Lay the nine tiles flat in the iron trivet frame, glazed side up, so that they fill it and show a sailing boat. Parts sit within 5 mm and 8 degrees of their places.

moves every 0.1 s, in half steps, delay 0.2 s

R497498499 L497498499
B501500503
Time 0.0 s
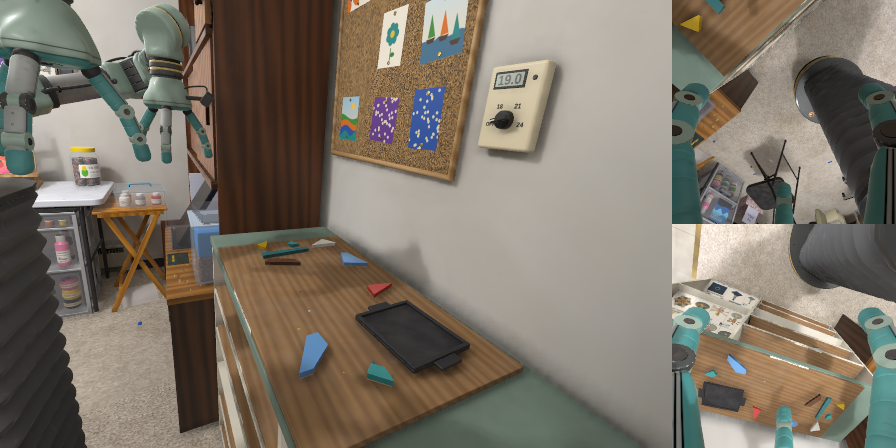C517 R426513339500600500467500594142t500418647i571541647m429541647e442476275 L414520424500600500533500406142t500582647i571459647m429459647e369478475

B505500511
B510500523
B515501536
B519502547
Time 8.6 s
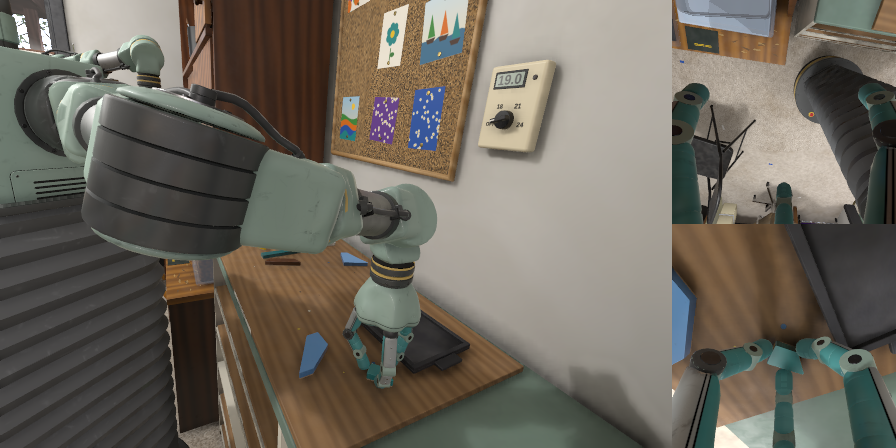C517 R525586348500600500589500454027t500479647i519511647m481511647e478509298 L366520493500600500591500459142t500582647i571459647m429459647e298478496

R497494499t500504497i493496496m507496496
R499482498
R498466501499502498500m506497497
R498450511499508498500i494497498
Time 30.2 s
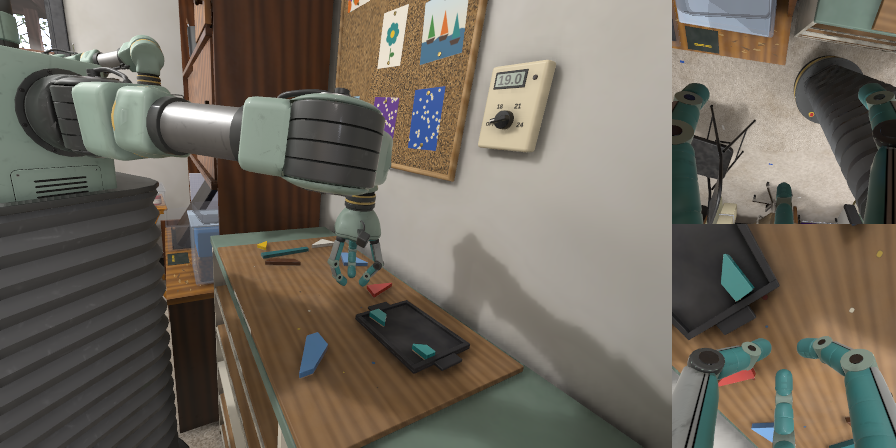C517 R514574401500600500410500544029t500477647i520512647m480511646e502505332 L366520493500600500591500459142t500582647i571459647m429459647e297478496

R389498640503462501500
R389496640503462501500
R389496640501462502500
R391496639500464500500
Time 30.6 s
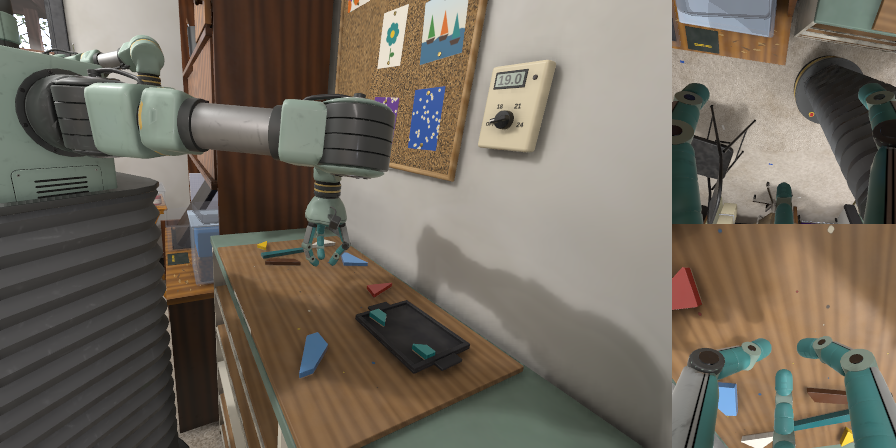C517 R498574423501600500403501526029t500477647i520512647m480511646e508503354 L366520493500600500591500459142t500582647i571459647m429459647e297478496

R396498631500466500500
R406498616500470500500e471494651
R424500592502474499500
R443498569502480499500
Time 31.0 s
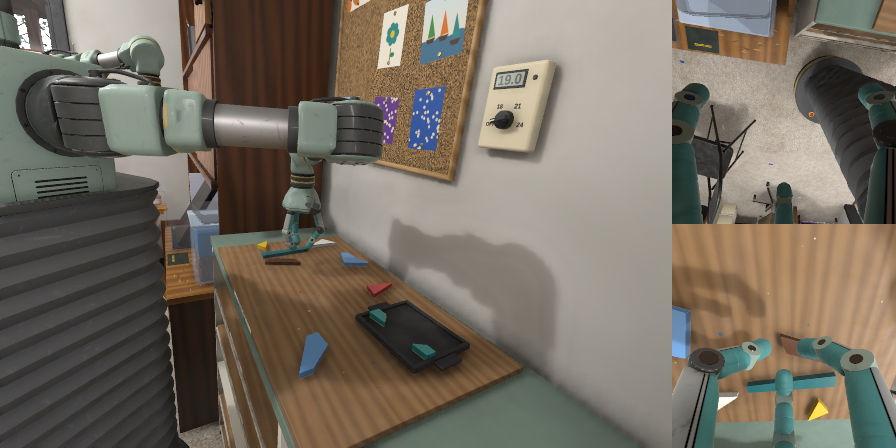C517 R482574445500600500400500507029t500477647i520512647m480511646e508502381 L366520493500600500591500459142t500582647i571459647m429459647e297478496

R465498542
hold
hold
hold
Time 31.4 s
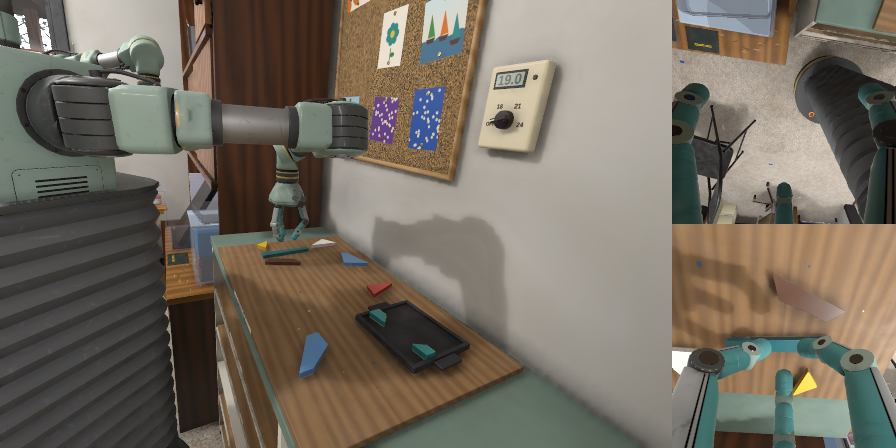C517 R472574458501600500400501494029t500477647i520512647m480511646e504501397 L366520493500600500591500459142t500582647i571459647m429459647e297478496

hold
hold
R499518498501500502500t500492500i507504500m494504500
R499538498
R499554498
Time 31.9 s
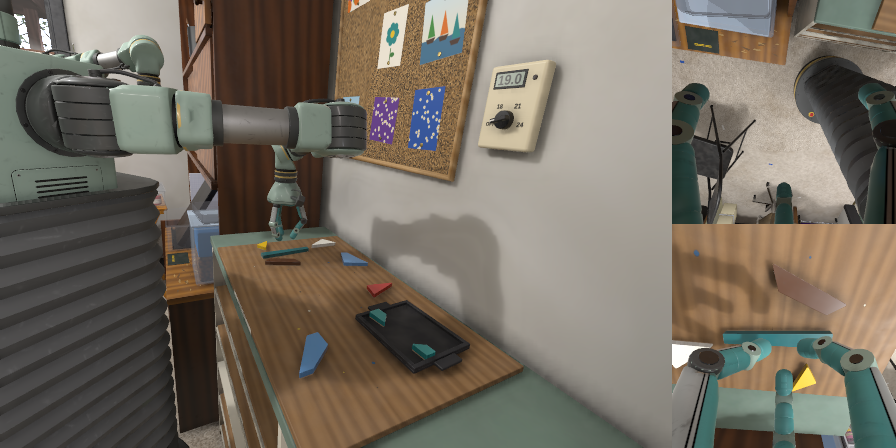C517 R471574459501600500400501494029t500477647i520512647m480511646e504501398 L366520493500600500591500459142t500582647i571459647m429459647e297478496

R500558500
R498550501
R497540499m499500500
R497524499
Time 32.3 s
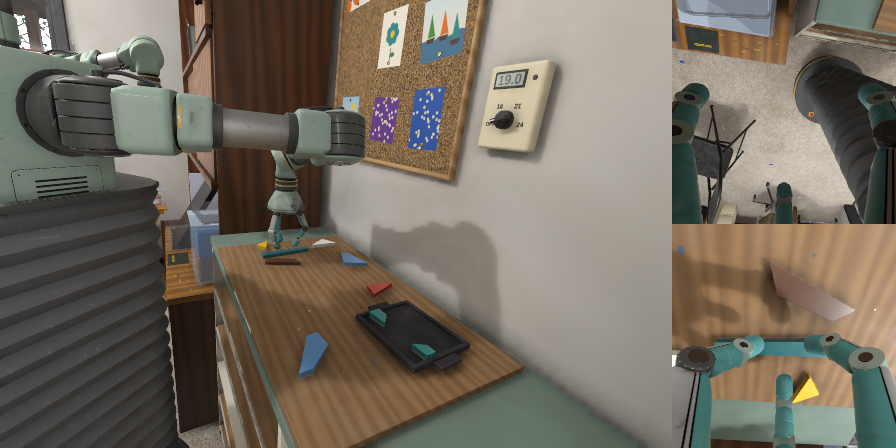C517 R471581459500600500400500494044t500470647i526515647m475515647e503505398 L366520493500600500591500459142t500582647i571459647m429459647e297478496

hold
hold
hold
hold
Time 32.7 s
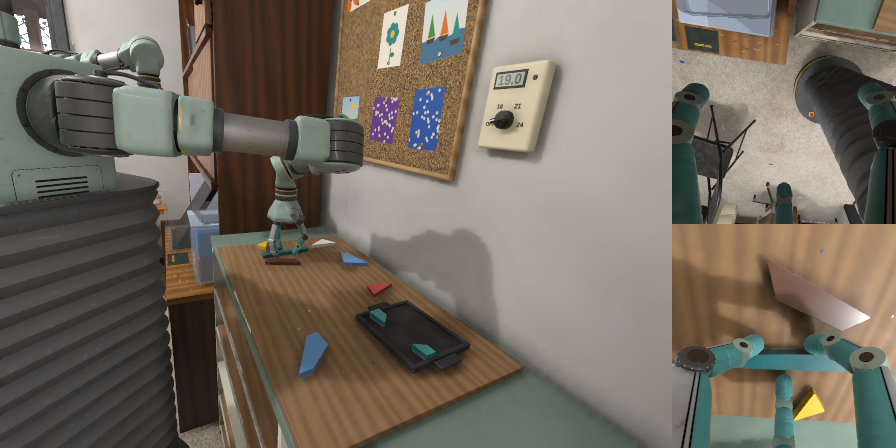C517 R471587459500600500400500494045t500470647i527515647m474515647e503508399 L366520493500600500591500459142t500582647i571459647m429459647e297478496

Rt500507501i496497501m504498501
hold
Rt500507500i495497500
Rt500505499i494497499m505497499
Rm505497499
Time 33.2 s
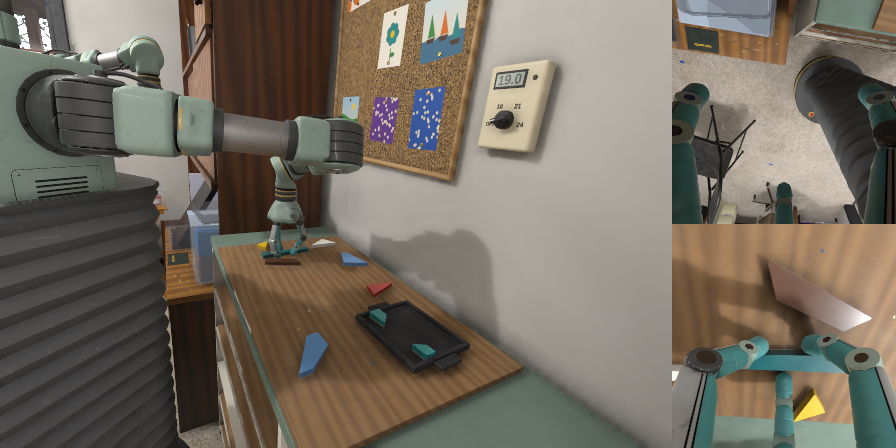C517 R471587459500600501400500494036t500476648i523513648m477513648e503508399 L366520493500600500591500459142t500582647i571459647m429459647e297478496

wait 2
Rm503498500
Rm504497499
Rt500502499i498499499m506497498
Rm506496497
Rt500503499i496498499m506496497
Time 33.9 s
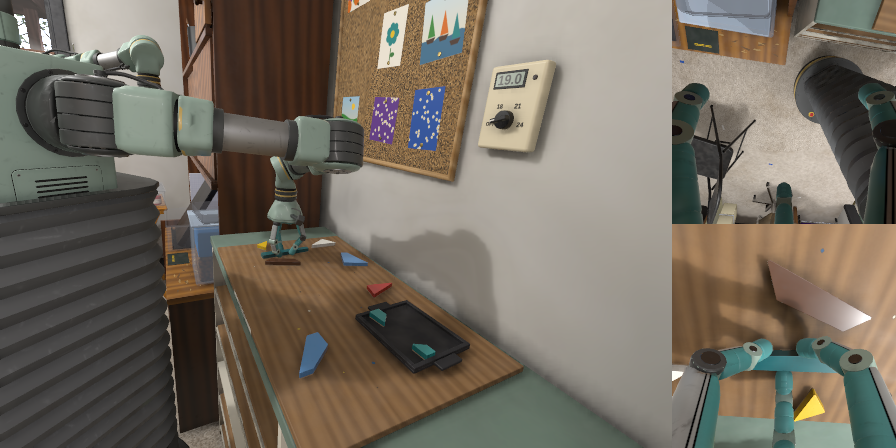C517 R471587459500600501400500494028t500478647i519511647m481511647e503508399 L366520493500600500591500459142t500582647i571459647m429459647e297478496

Ri495499499
Rt500503499i494499499
R497494499i494500499
R497480499
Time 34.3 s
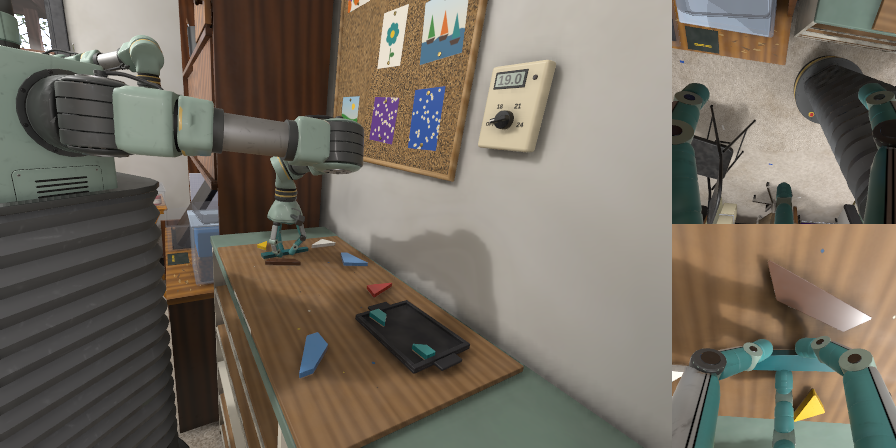C517 R471587459500600501400500494026t500479647i519510647m482510647e503508399 L366520493500600500591500459142t500582647i571459647m429459647e297478496

R499464496500498500500
R508448486500492500500
R520440469499486498500
R539442442499472498500
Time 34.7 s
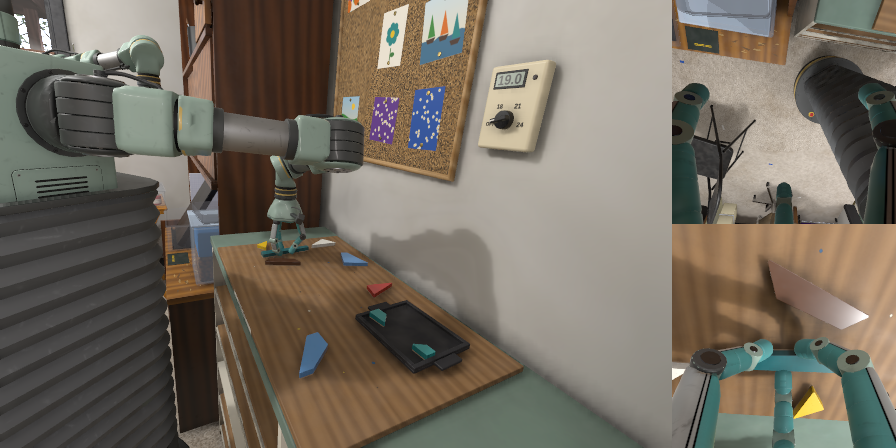C517 R471585459500600500400500494026t500479647i518510647m481510647e503507399 L366520493500600500591500459142t500582647i571459647m429459647e297478496

R557450415498460501500
R577464388498446501500
R591476370498436501500
R597486357500430500500
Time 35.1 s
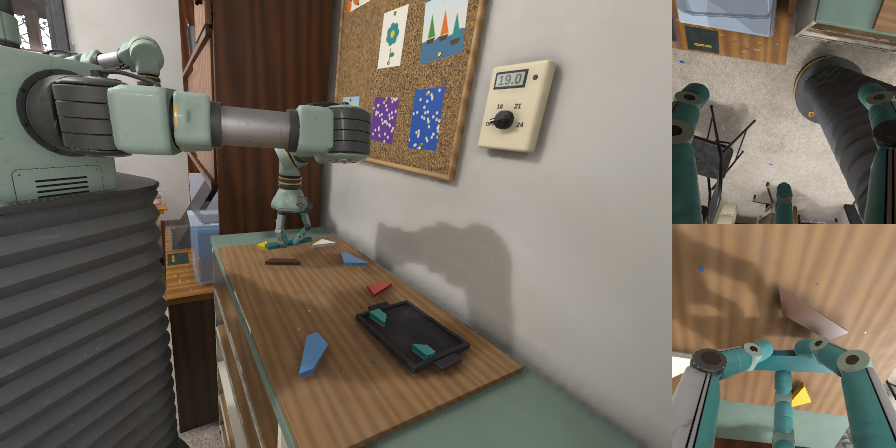C517 R476577453500600500402500482026t500479647i517510647m481510647e506502390 L366520493500600500591500459142t500582647i571459647m429459647e297478496

R600492354500428500500
R600496354500428500500
R600498354500428500500
R600498354500426500500
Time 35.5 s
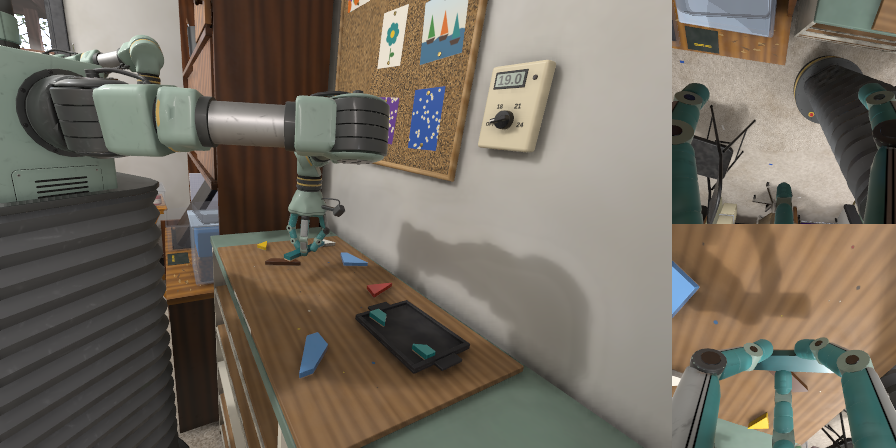C517 R490574432500600500414500450026t500479647i517510647m481510647e509500365 L366520492500600500591500459142t500582647i571459647m429459647e297478496

R600498354499426498500
R600496354499426498500
R600496354499426498500e450532382
R600498354499426498500
